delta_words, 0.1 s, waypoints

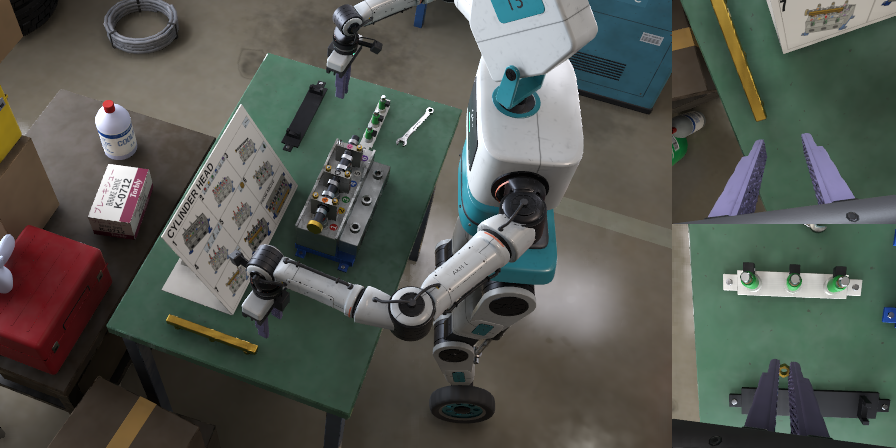R 84 1627 1544, -1 100 0, -44 0 -90, 12. L -82 1596 802, 1 100 0, 50 -1 86, 45. Base. Camera 2517, 3 83 56, 100 -4 0

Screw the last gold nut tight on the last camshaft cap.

R up 20 near 40 ccw 33 close 12 L left 1 up 1 cw 1 B500500500
